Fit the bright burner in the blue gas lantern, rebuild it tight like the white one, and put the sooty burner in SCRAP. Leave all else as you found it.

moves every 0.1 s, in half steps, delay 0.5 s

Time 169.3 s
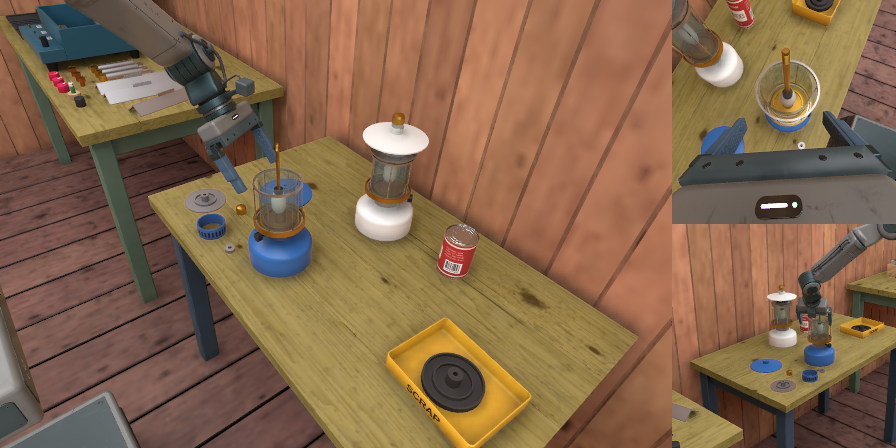C540 R469618431550584480462500407107e411515379

R435558570502478500500
R435558570502478500500
R435558568500478500500
R442560559500480500500
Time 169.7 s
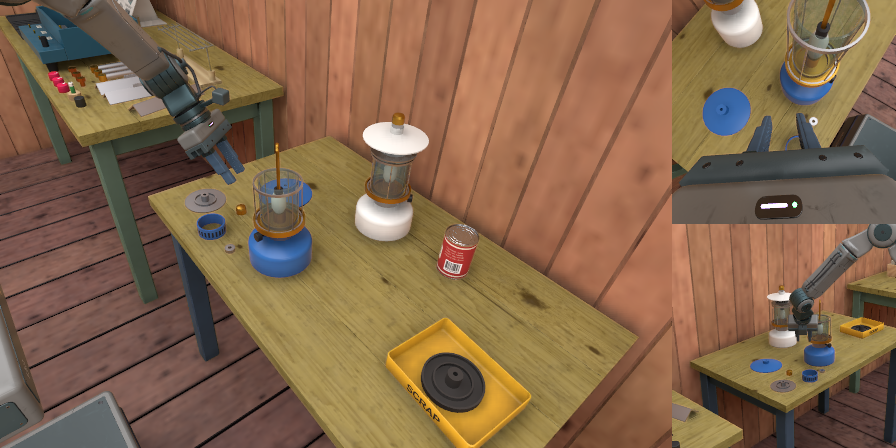C540 R454629447552584488478499402034e408521388

R453560548500484500500
R472548528
R488534514502496500500
R500516502
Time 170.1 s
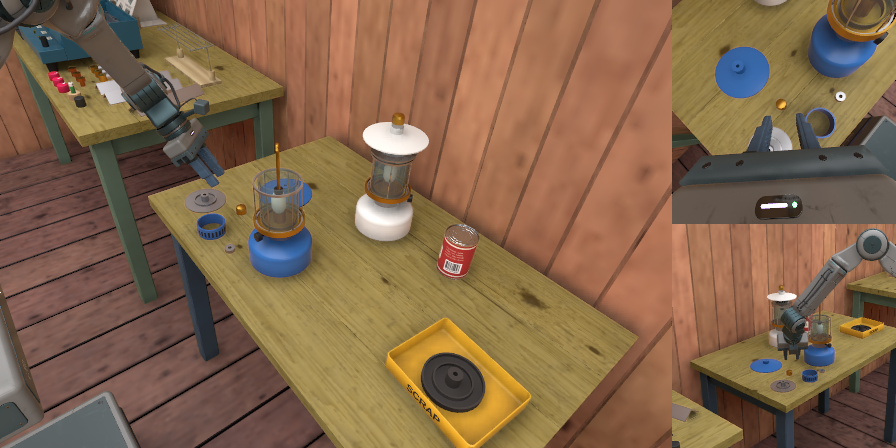C540 R440642461553584496494500400034e404530399

hold
R500500500500500500500
hold
hold
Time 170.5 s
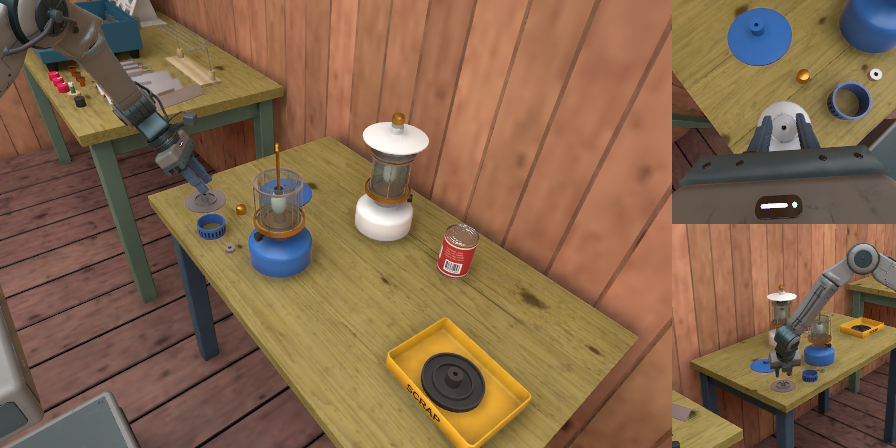C540 R432653470554584501503499400034e400540408

R498506500
R498514501
R498522501
R500522500
R500514500
R500506500
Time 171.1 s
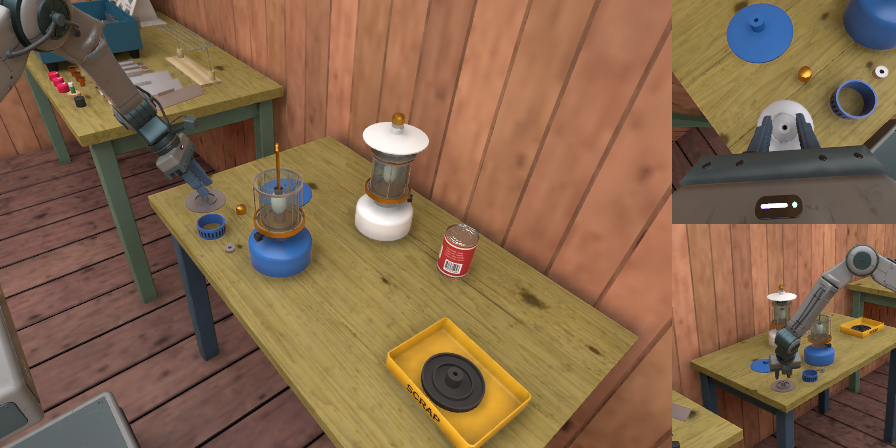C540 R432654470554584502503500400034e399541409

hold
R500500498500500500479
hold
hold
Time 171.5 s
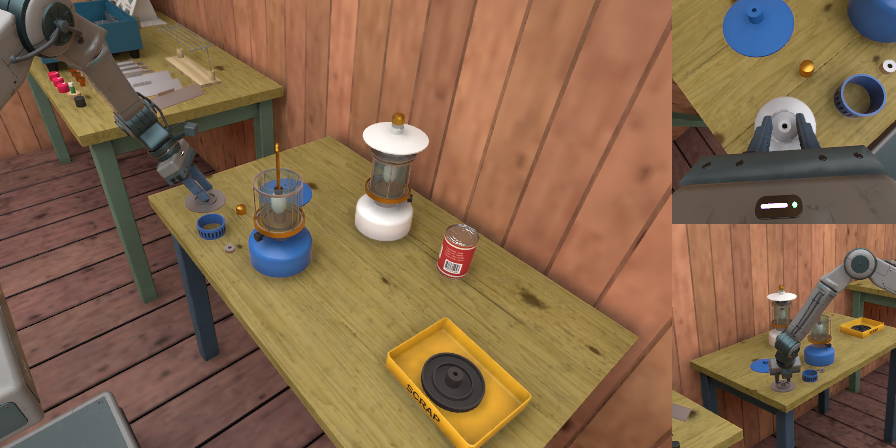C540 R432659470554584502503500400034e399543411

hold
hold
R500498500500500500494
hold
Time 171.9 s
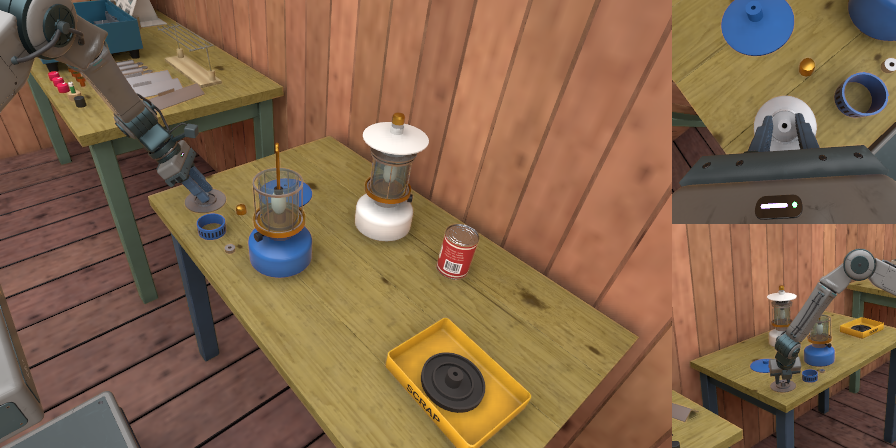C540 R431659470554584502503500400032e399544411

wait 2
R502488500
R502474499
R511450490500502500500
R519430480500506500500
R533416469500510500500e520444453
R543414459500514500500
R551414453500516500500
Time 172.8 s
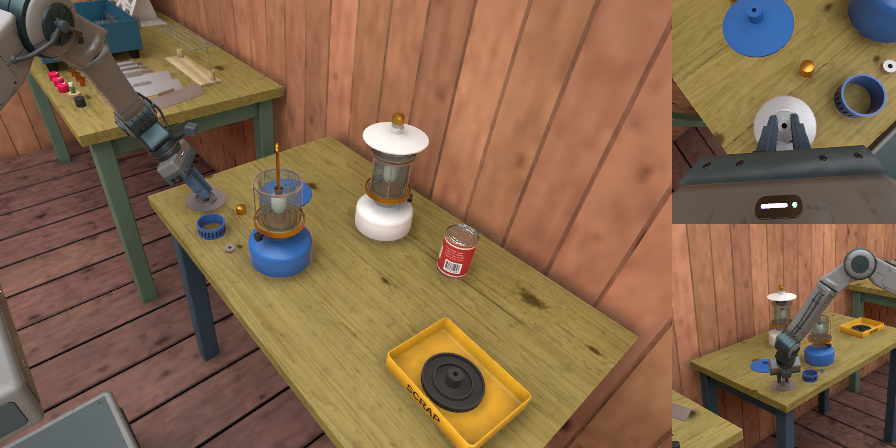C540 R432658470554584502503500400018e399543411

R551412453500516500500
R549414453500514500500
R551414453500514500500
R551414453498514500500
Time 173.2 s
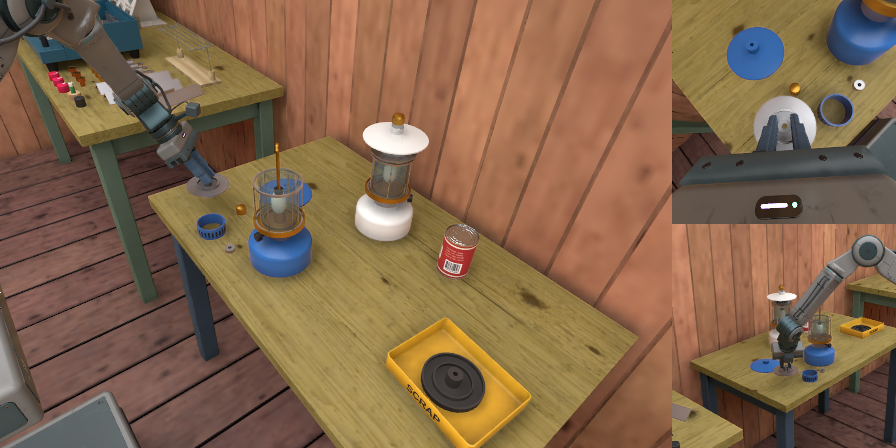C540 R437643465554584499498500400018e401534404

R551414453498516500500
R549414453500516500500
R549414453500514500500
R551414453500514500500
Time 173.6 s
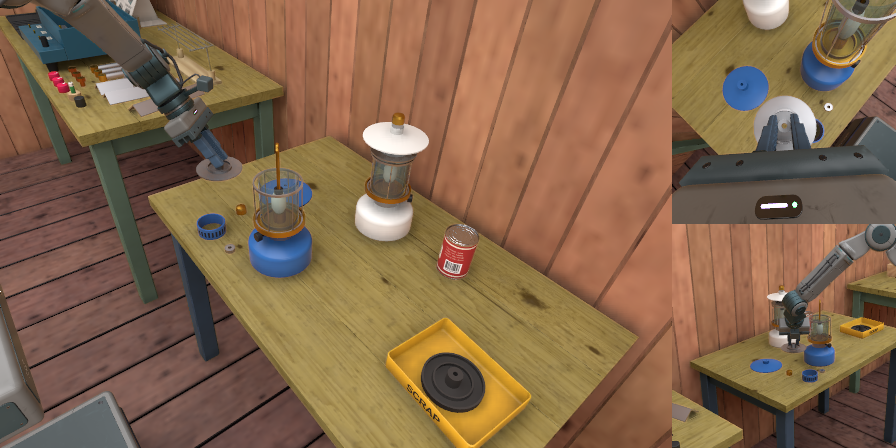C540 R448625455553584494488500401018e404523392

R552416451500516500500
R556420448500516498500
R560430443499516498500
R563450440498514500500
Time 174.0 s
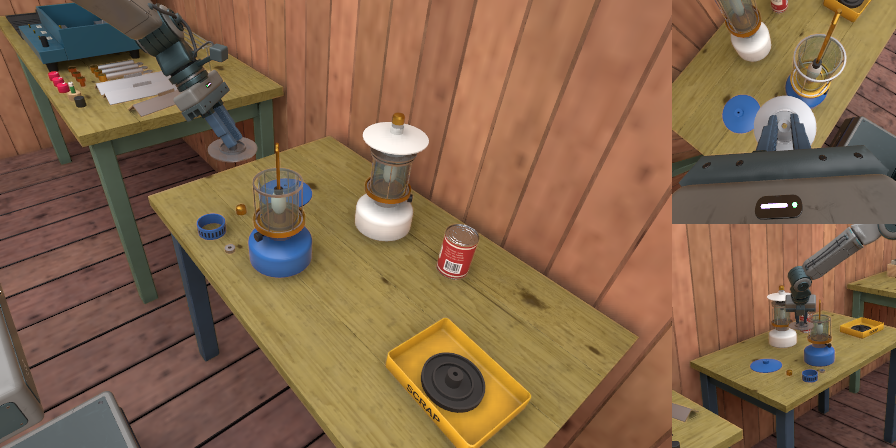C540 R458606446552585488477500403018e405514381

R561470439500512500500
R550490451500510500500
R533504467500506500500
R514516485
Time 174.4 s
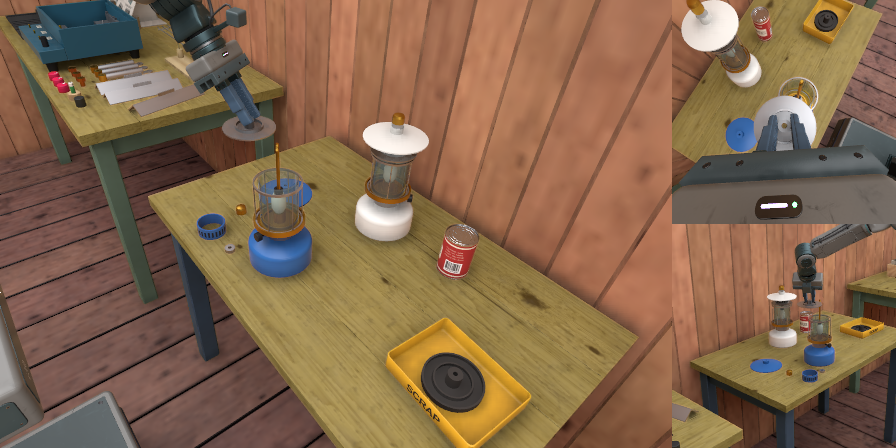C540 R470589435551584482466500406018e405509372

R503520495
R500518500
R500516500
R500510500
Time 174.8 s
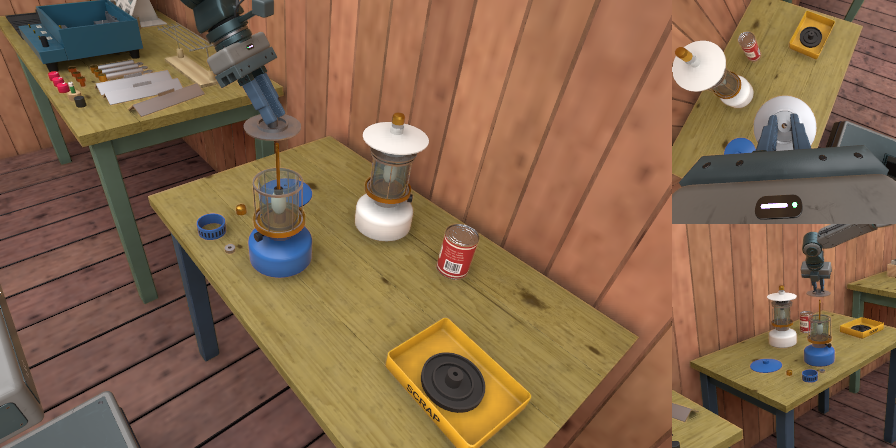C540 R481584424549585478458500409018e407507367

R500506500
hold
hold
hold
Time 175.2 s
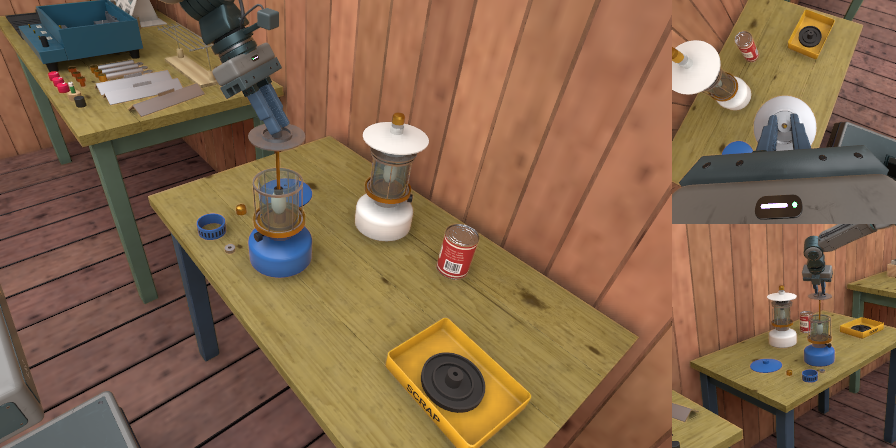C540 R482588423549584477458500409018e409508367

R498500500
R498504500
R500508500
R500512500
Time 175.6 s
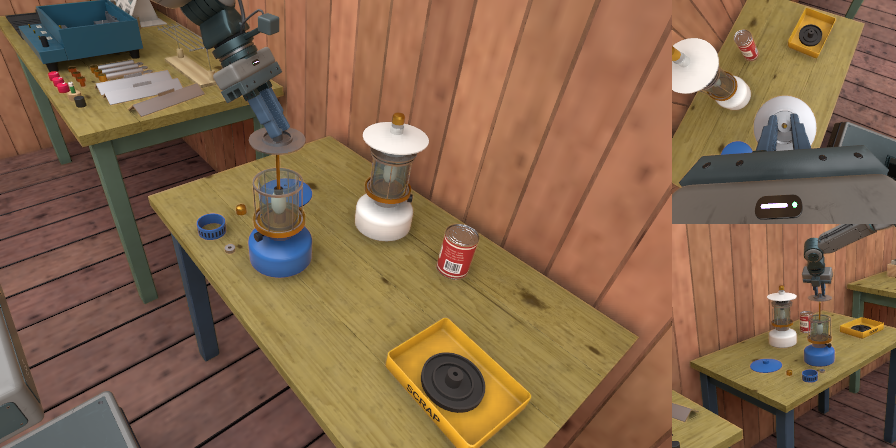C540 R482589423549584477458500409018e409508367

R500512500
R500510500
R500510500
R500510500
R498510500
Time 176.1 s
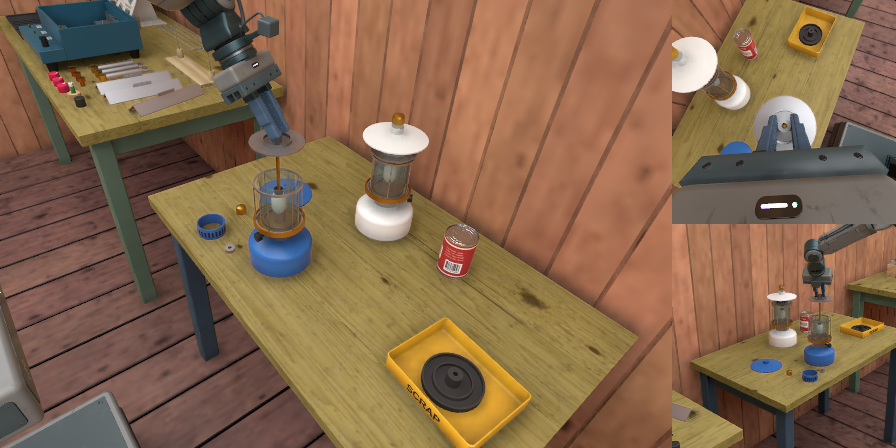C540 R482590423549584477458500409018e409508368

R498510500
R500508500
R500504500
hold
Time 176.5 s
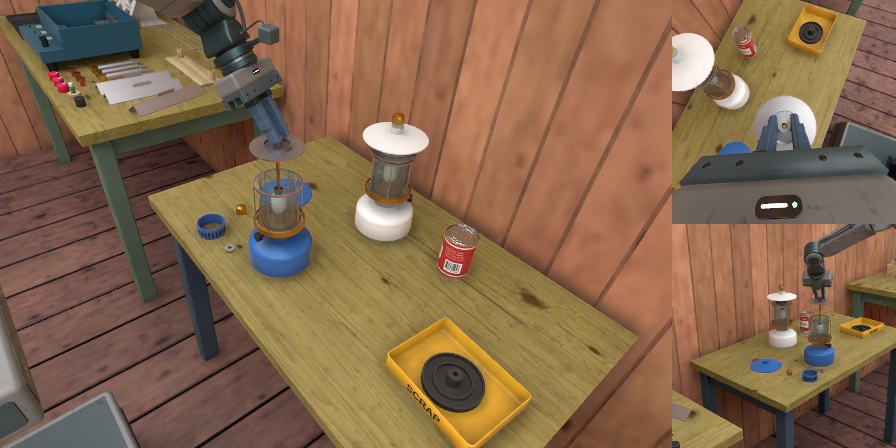C540 R482593423549584477458500409018e410509368

hold
hold
R500510500
R500524500
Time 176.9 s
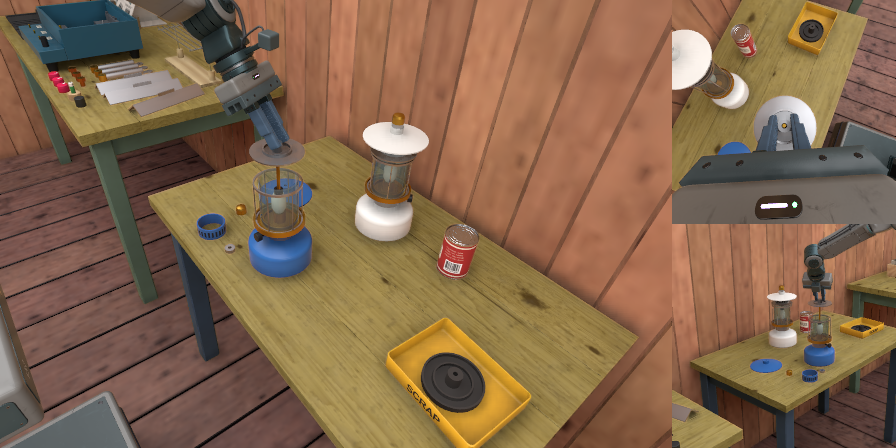C540 R482595423549584477458500409018e410509369

R500542500
R500554500
R500550498
R500538498
R500522500
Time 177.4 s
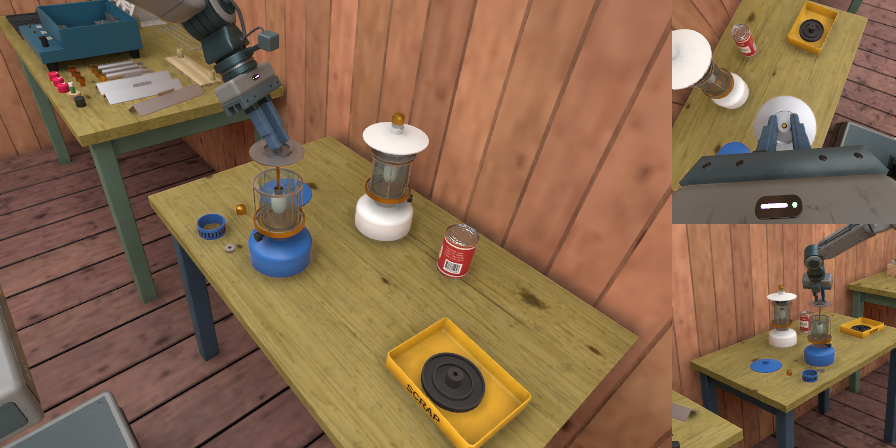C540 R482596423549584477458500409018e410509369

R498514500
R498508500
hold
hold
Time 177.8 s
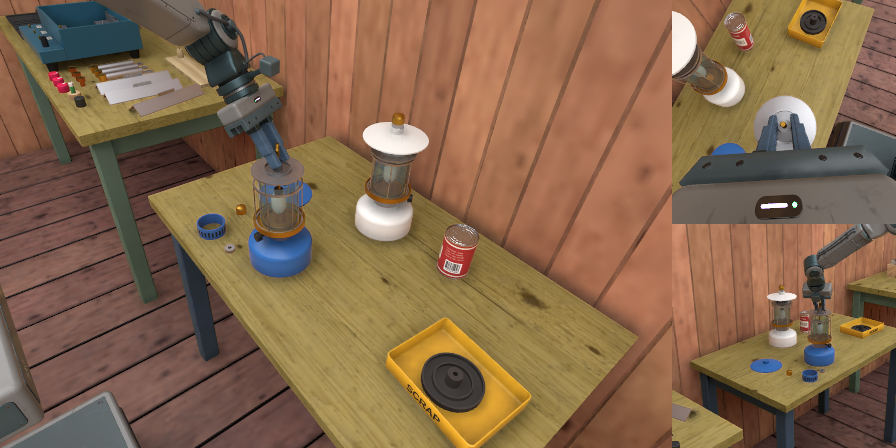C540 R482606423549584477458499409018e413512372

R500500500500500500516
hold
hold
R500500500
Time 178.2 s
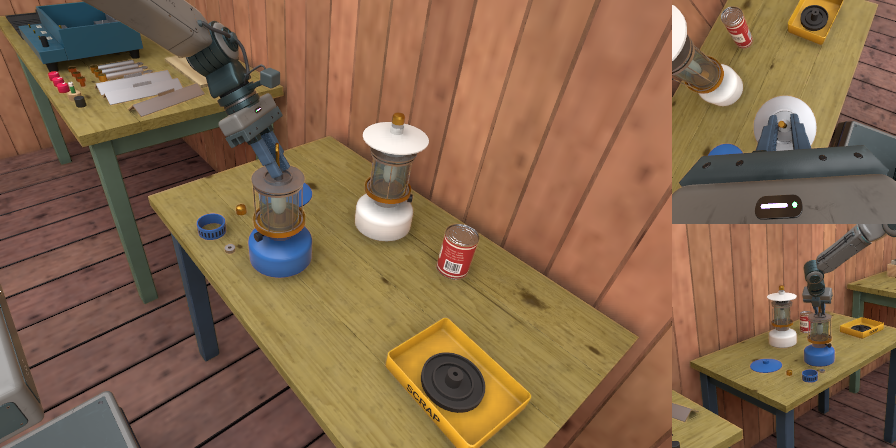C540 R482609422549584477458500409018e413513373

R495498503
R486492507
R472482513
R453474521
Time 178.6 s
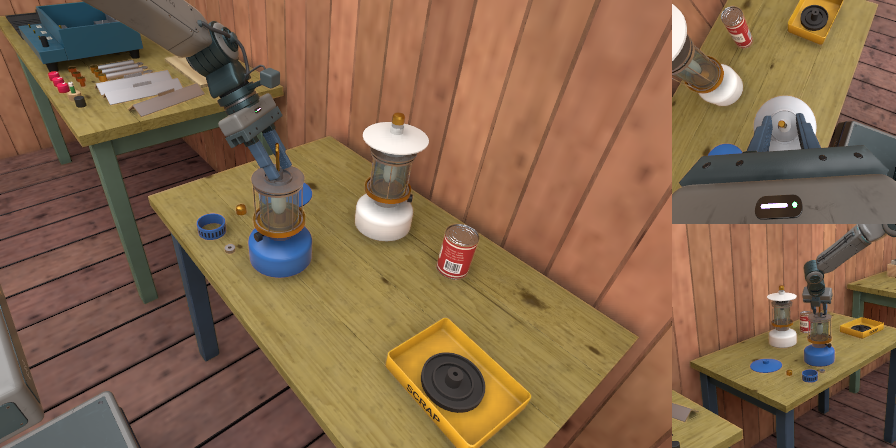C540 R482610422549584477458500409034e413513373

R446478526500500500540
R449496524500496500540
R453524521500492500534
R450550525500488500500
R446570526500484500500
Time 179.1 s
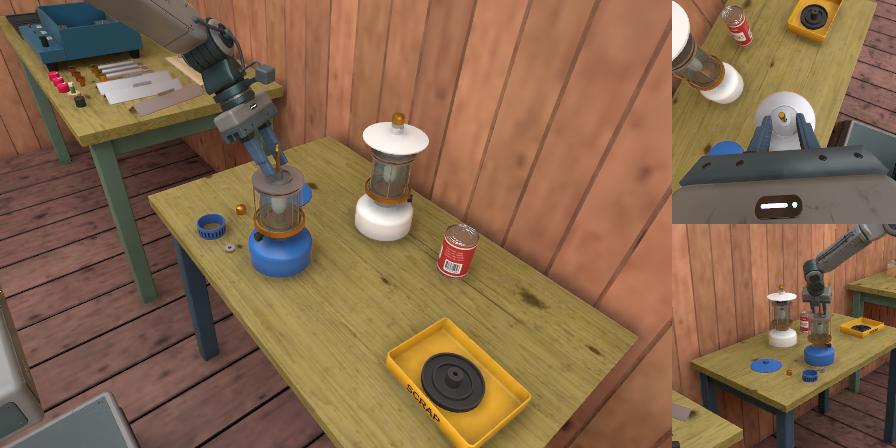C540 R479608424549584477458500409034e412512373

R446582527500482500500
R446586527500482500500
R444590527500482502500e503532544
R444590527500482502500
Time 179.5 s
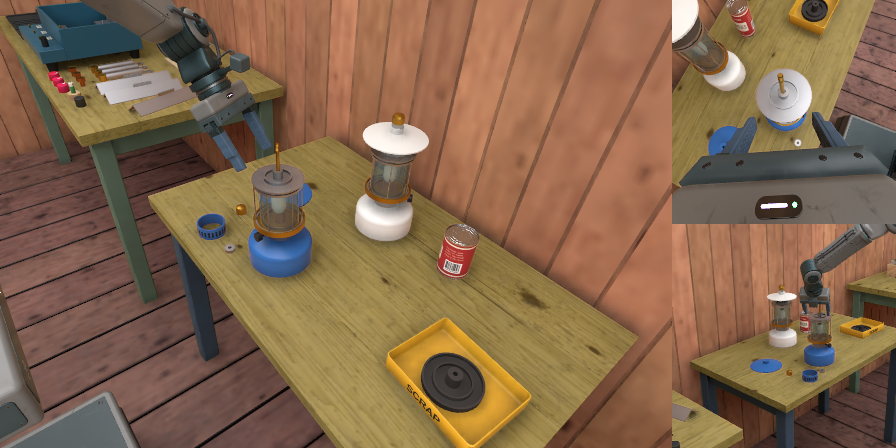C540 R468607429550584479461500408080e407511374

R446590526500482500500
R450586525500484500500
R462578519502488500500
R476562513502492500500
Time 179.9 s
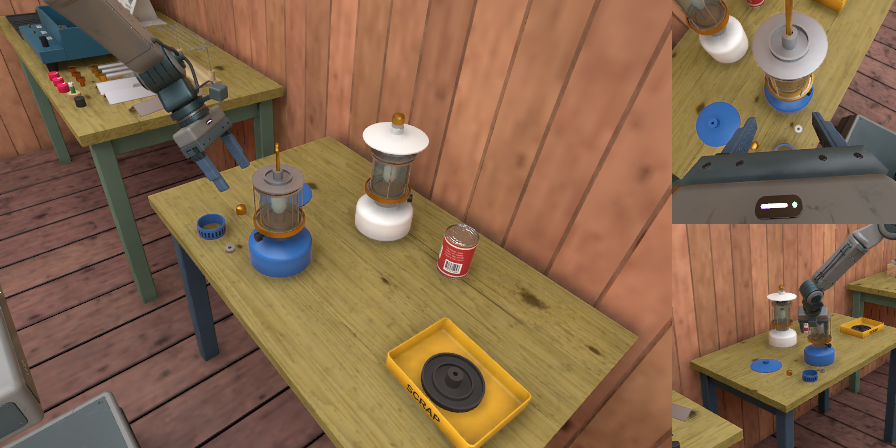C540 R457623435552584485472500404080e406515382

R486542505
R496522501500500500500
hold
hold
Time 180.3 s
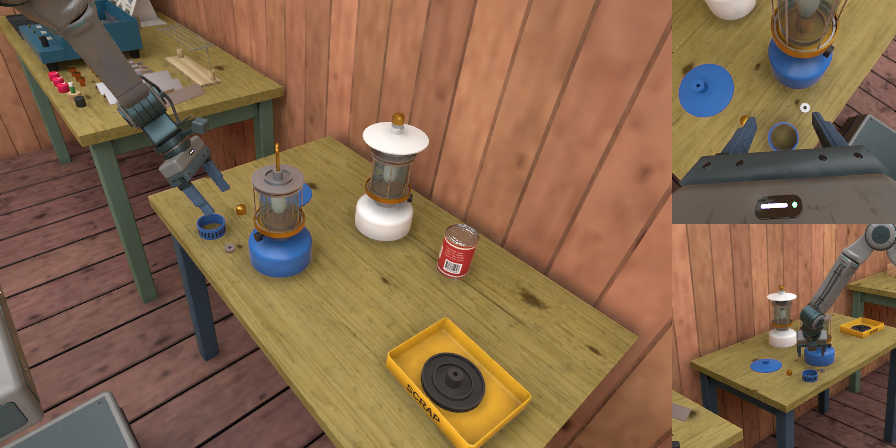C540 R445642440553584491485499401080e405523393

R500500500
hold
hold
hold
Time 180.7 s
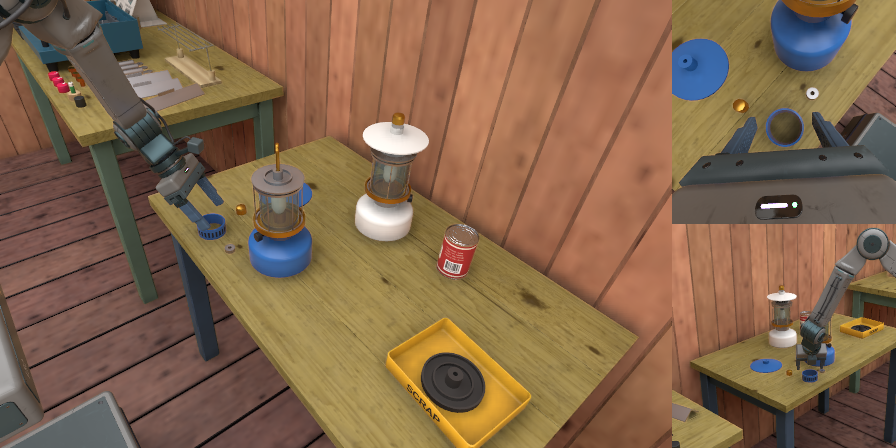C540 R442652442553584493488500401080e404529399

R500510500
R500520502
R500532502
R500538500
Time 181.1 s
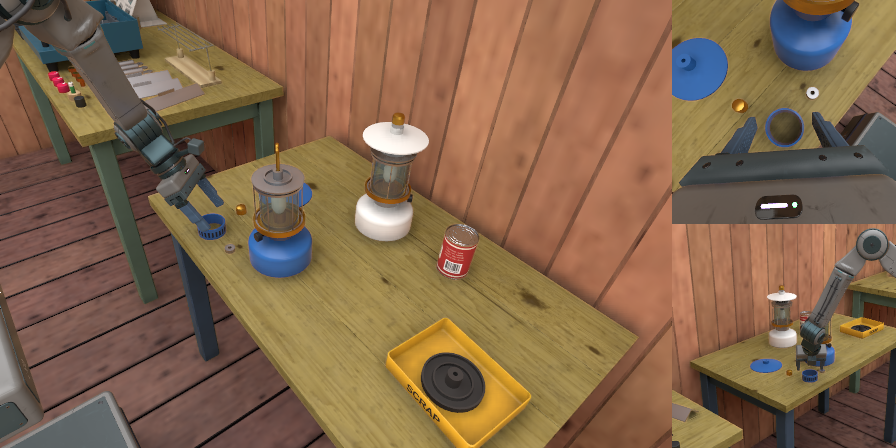C540 R442653442553584493488500401080e404529399

R500528500
R500512500
hold
hold
R500500498500500500478
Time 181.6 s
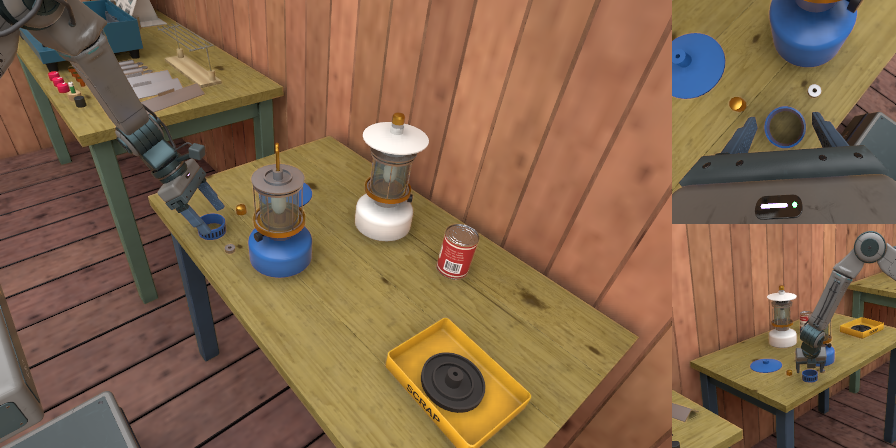C540 R442656442553584493488500401080e404532401

hold
R500500500
hold
hold
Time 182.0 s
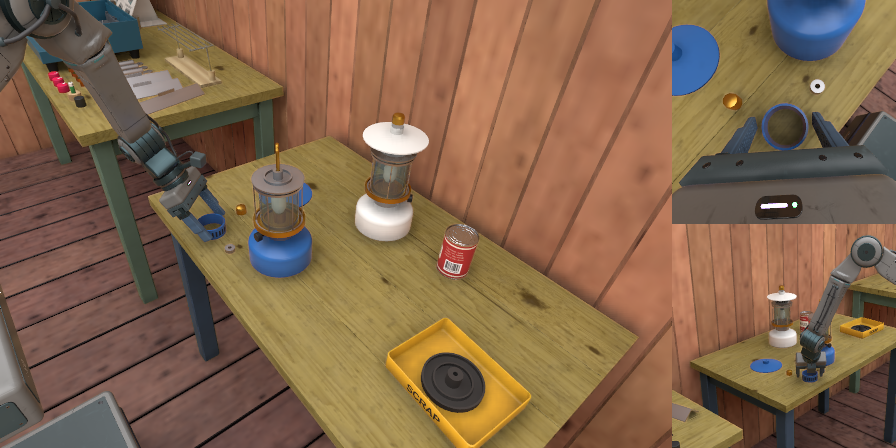C540 R442660442553584493487500401080e404535403

hold
R500488500
R502472499
R509446496500502500500
R517424492500504500500
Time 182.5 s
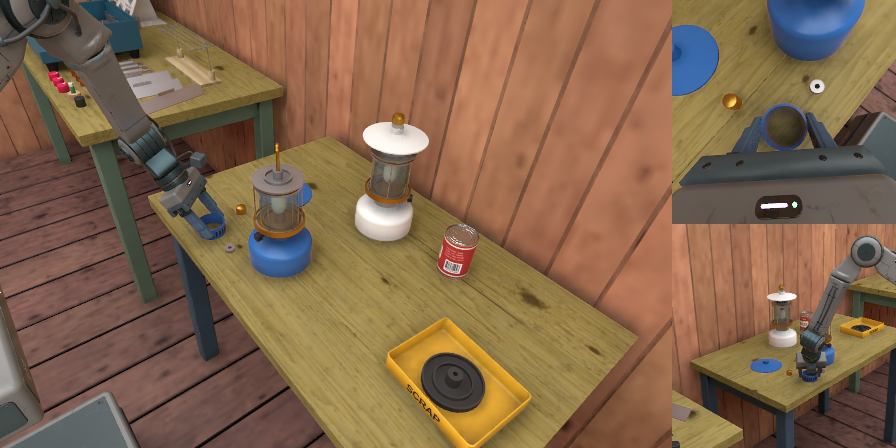C540 R442660442553584493487500401062e404535403

R526406486500508500500
R535400482500510500500
R540398481500512500500
R540398481500512500500
R542396480500512500500
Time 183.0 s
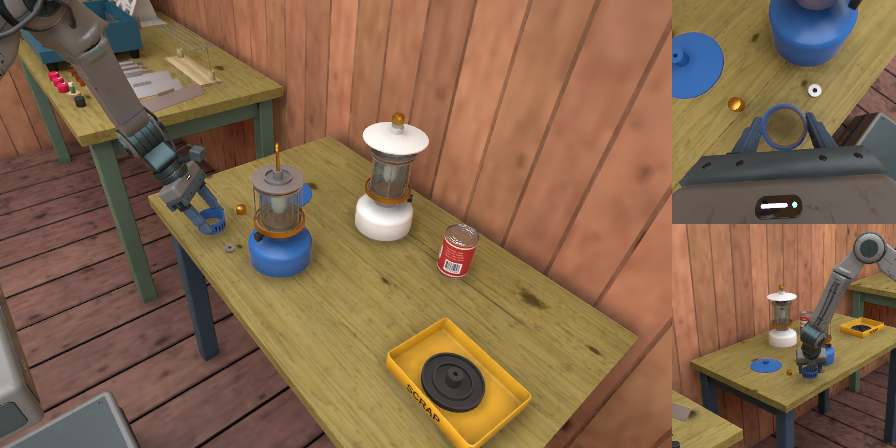C540 R443655442553584493487500401062e404531400

R542398480500512500500
R540398479500512500500
R542398480498512500500
R544400480500512500500
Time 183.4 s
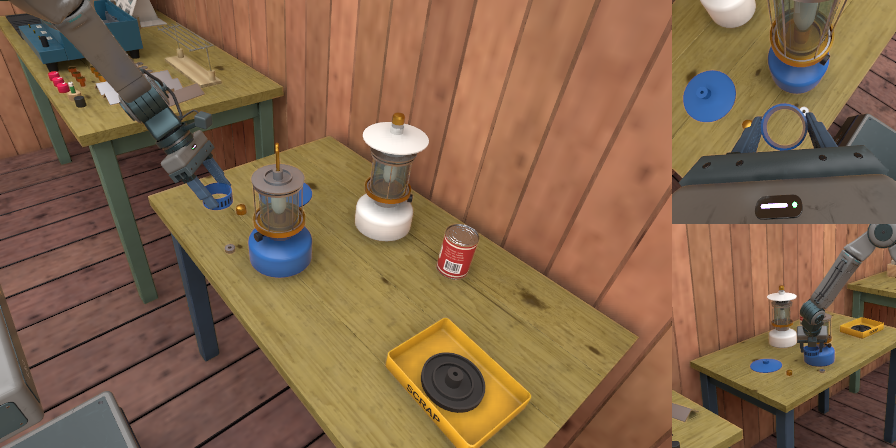C540 R449634438553584490481500402062e405519388

R547404479500512500500
R556412473500512498500
R566428467499512498500
R571462464500512500500
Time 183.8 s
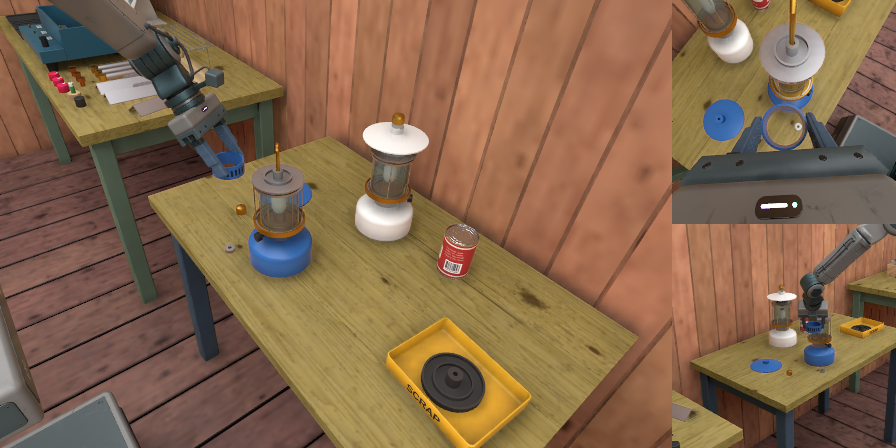C540 R458612434551585485472500404062e404510376

R568496468500510500500
R549530477
R525554490
R507574496
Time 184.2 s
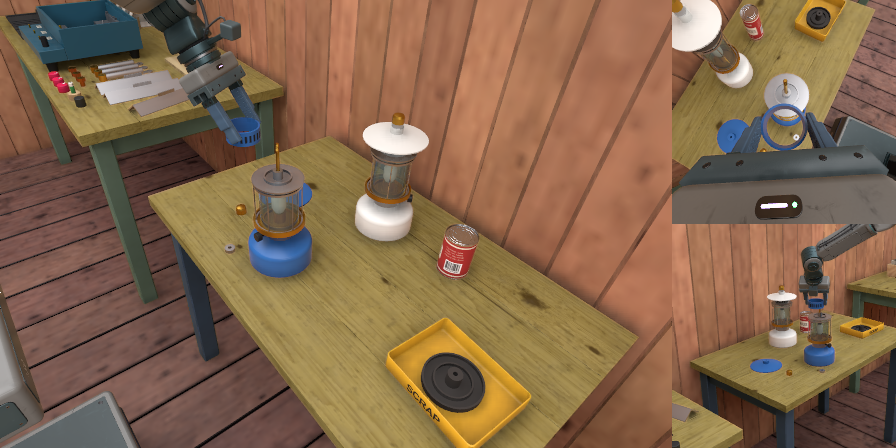C540 R466594430550585481465500406062e403506369

R500578498
R498564500
R498538501
R500516502
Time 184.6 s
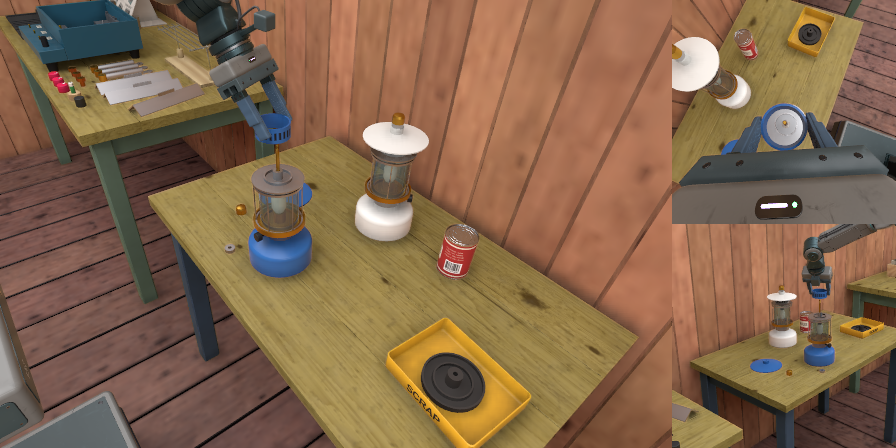C540 R482590423548585477458500409062e408508368

R500504500
hold
hold
hold
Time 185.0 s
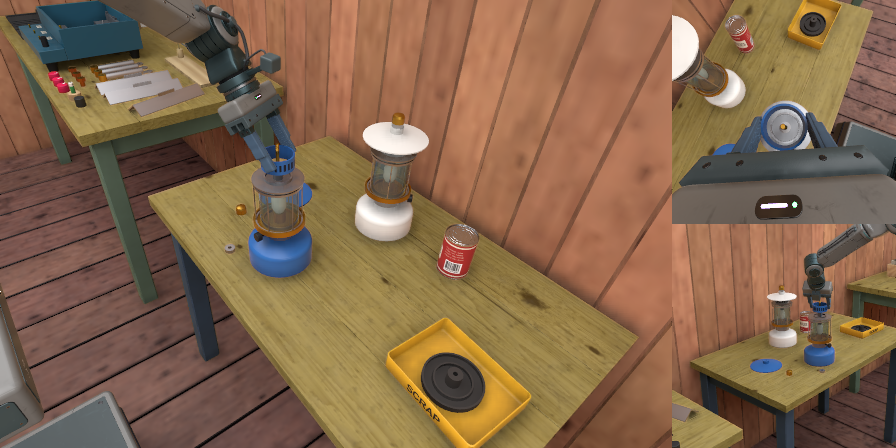C540 R483603422549584477458500409062e412512372

R500502498
R500504498
R499508498
R499508498
R500508500
R500508500
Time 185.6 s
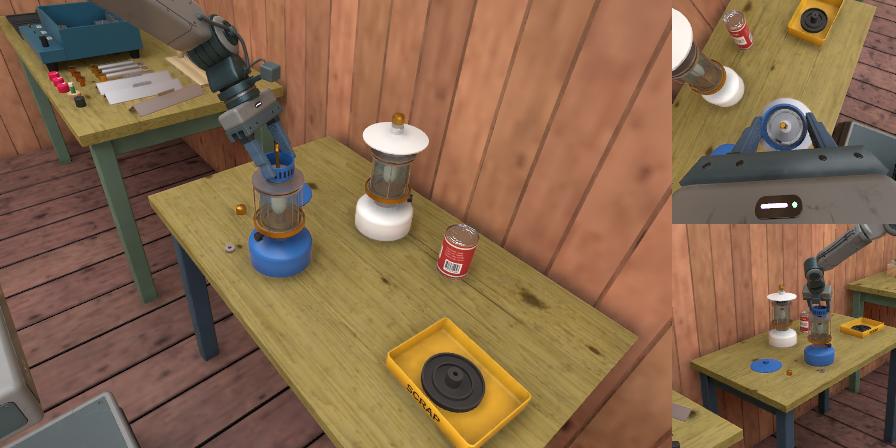C540 R482607423549584477458500409062e412512373

R500510500
R500508500
R500506500
R500500500
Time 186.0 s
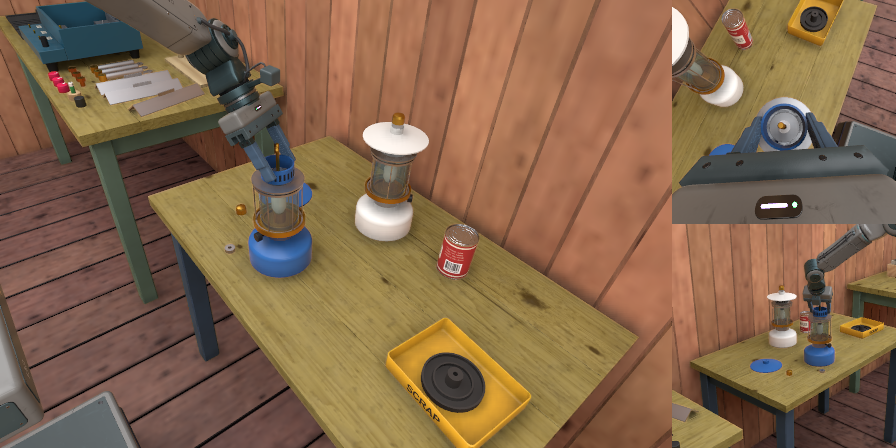C540 R482609422549584477458500409062e413513373

hold
hold
hold
hold
hold
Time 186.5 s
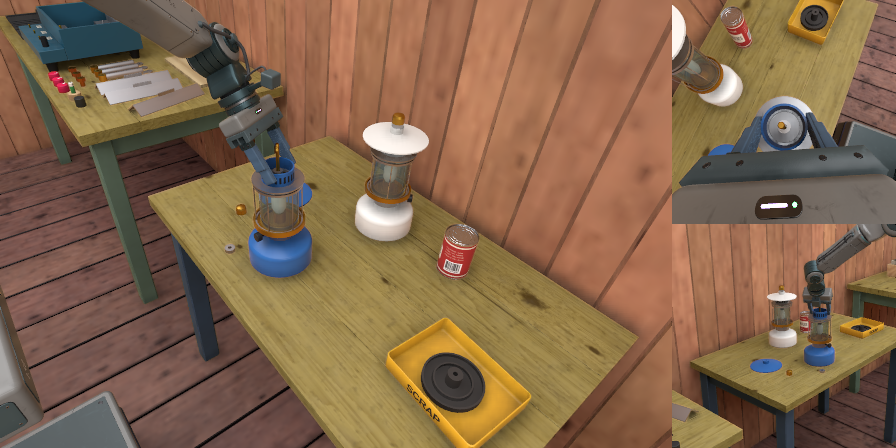C540 R482610422549584477458500409062e413513374

R500500500500500500518
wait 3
R496496501
R486490505
R469480515
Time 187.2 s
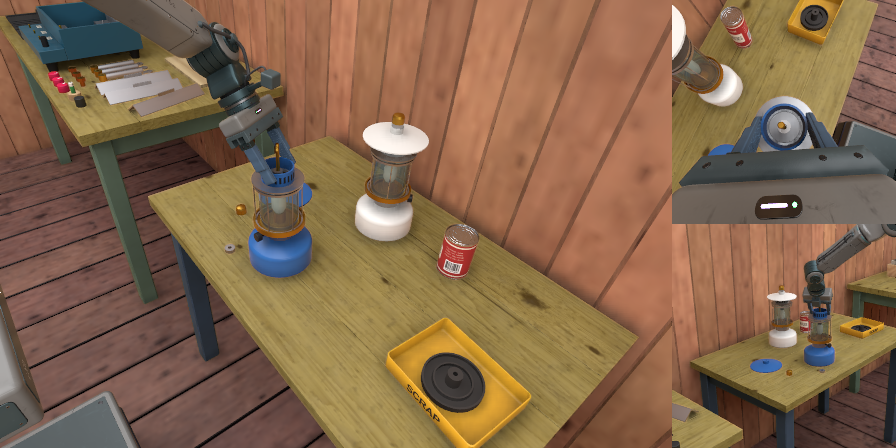C540 R482610422549584477458500409076e413513374

R452470525
R447470540500498500500
R454482559500494500500
R476504577500488500463
R500526591500482500500
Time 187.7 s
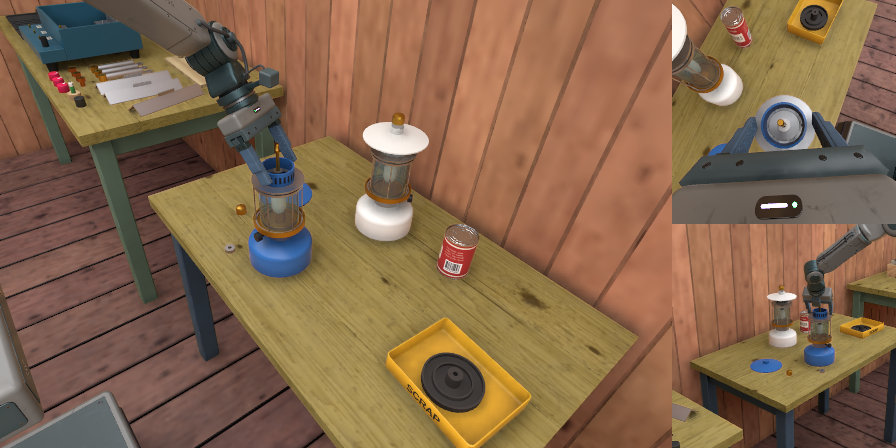C540 R481609423549584477458500409080e412513373

R515544597500478500500
R521556596500476500500
R521564590500476500500
R521572582500476500500
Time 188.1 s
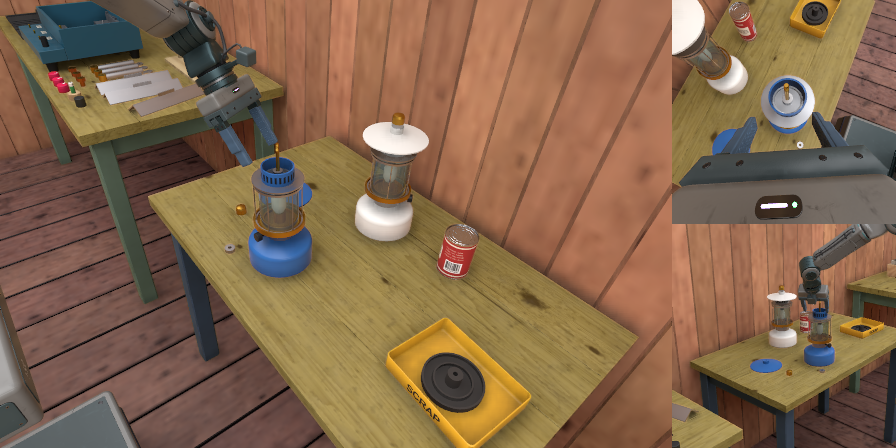C540 R471604431549584479460500408080e408511375

R520580577500474498500
R519586573500474498500
R518588568502476500500
R516590566502476500500
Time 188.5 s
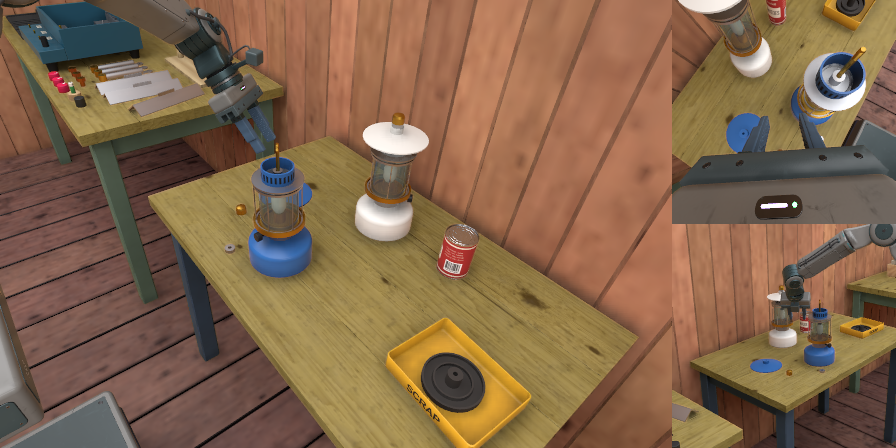C540 R473612450551585485473499404043e412522387

R514586559500478498500
R510580550500482498500
R508566533502488500500
R507546514
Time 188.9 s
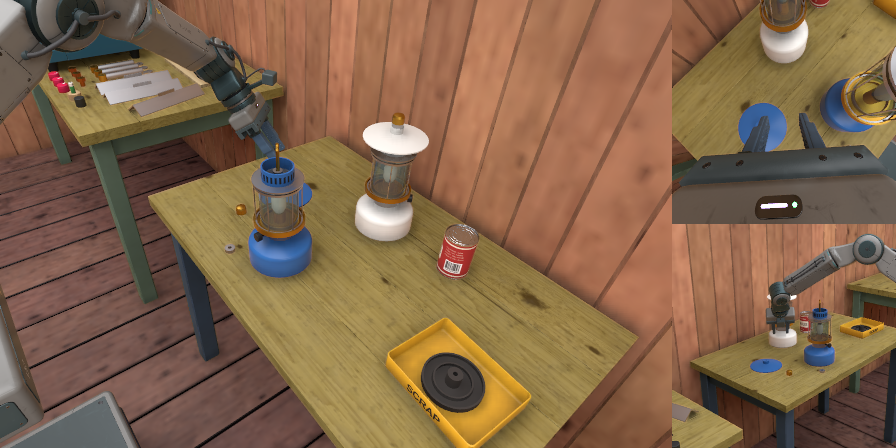C540 R477628467553584494491499400043e417538398

R503524505
hold
hold
hold
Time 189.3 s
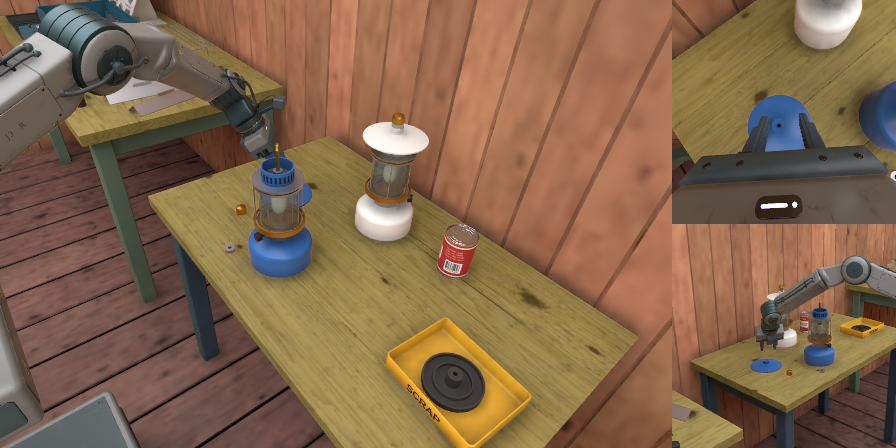C540 R479646479554584502505499400043e420555406

hold
hold
R500508498
R500516500
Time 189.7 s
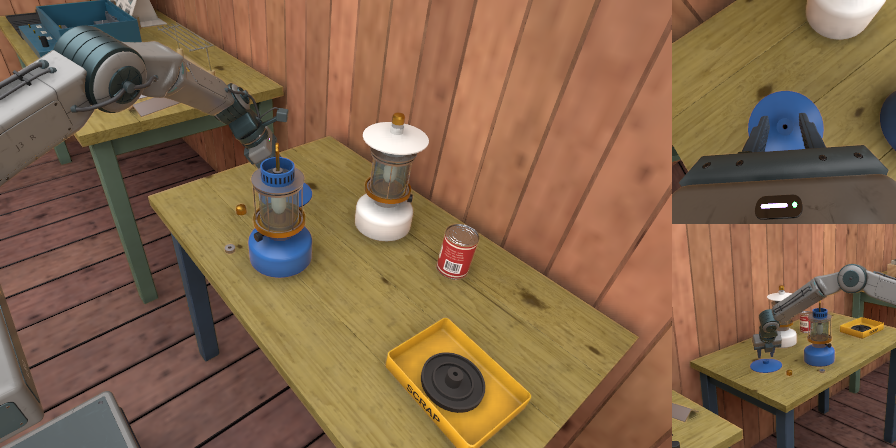C540 R480653481553585504508500400043e421561407

R500524500
R498524500
R498518500
hold
R500500500
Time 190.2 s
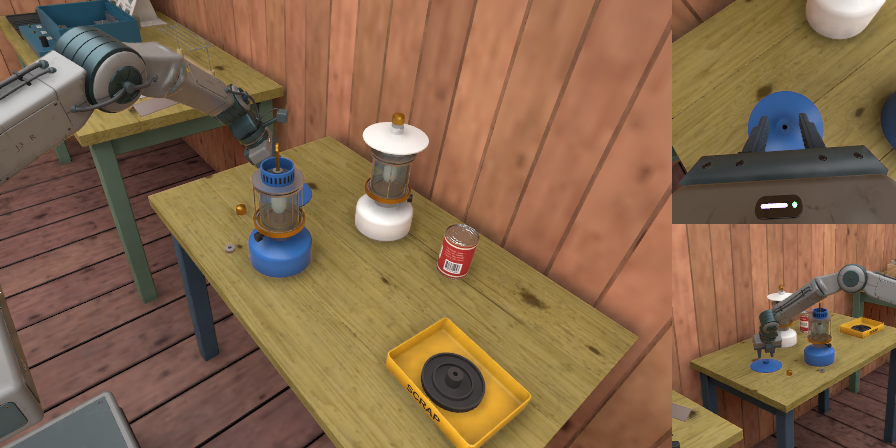C540 R480654481553585504508500400043e421561407

R500500500500500500479
hold
hold
hold
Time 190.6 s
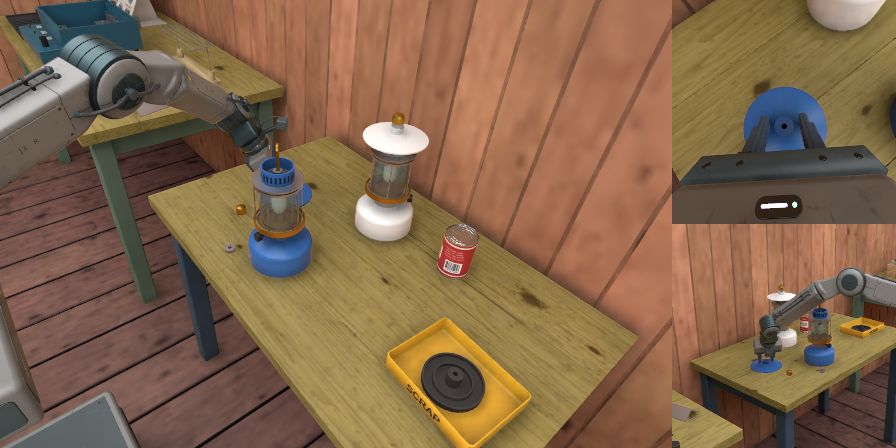C540 R480658481553585504508500400043e421564408

hold
R500500500500500500494
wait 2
R500488498
R500474498
R500448500
R500426500
R501406494
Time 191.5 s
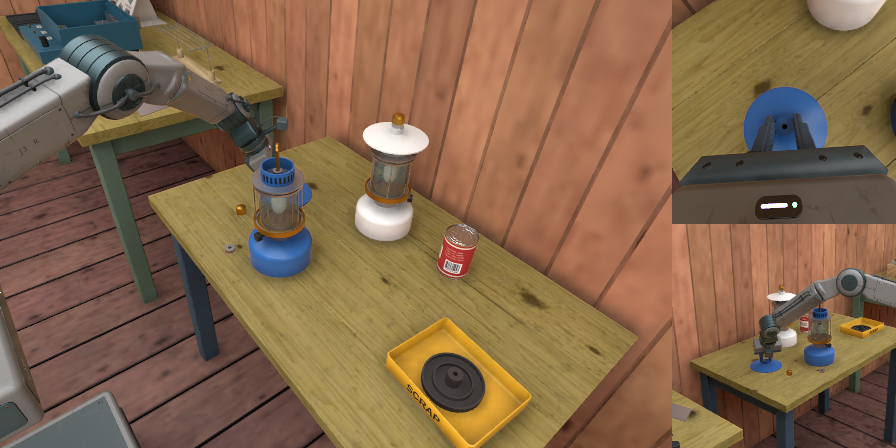C540 R480658481553585504508500400026e421564408

R501398486
R502396476500506500500
R503398466500512500500
R505404450500516500500e498434460
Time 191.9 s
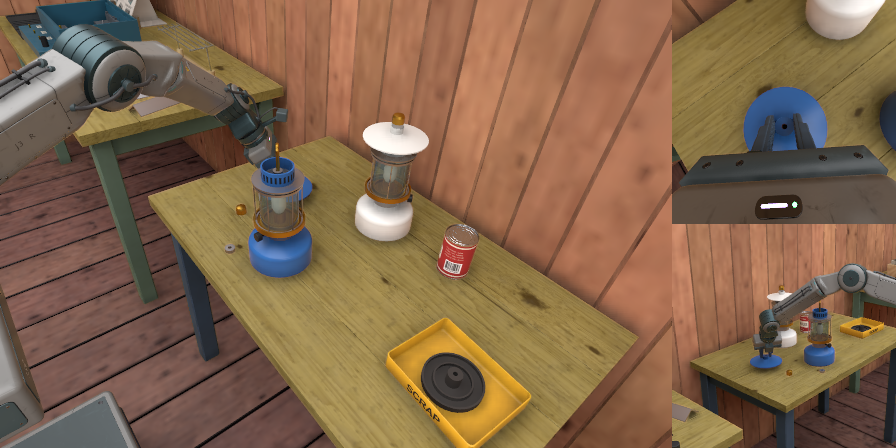C540 R480650481553585504508500400026e421560407

R506410437498520500500
R508416430498520500500
R506420429500520500500
R507420425500522500500
